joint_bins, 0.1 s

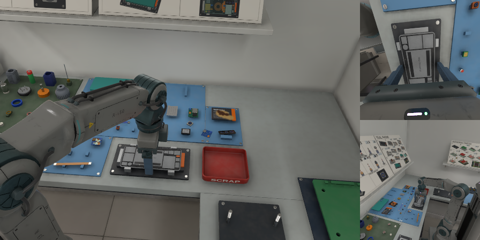R joints 28 -9 -12 116 -2 72 -120, 304 -217 21, 0 -1 -100, 99 -17 1, 90. Torso joints 184. Base. Camera -253 -221 666, 73 -9 -67, -10 -99 3

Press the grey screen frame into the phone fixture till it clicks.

128 128 128 128 128 128 128 209 128 128 128 128
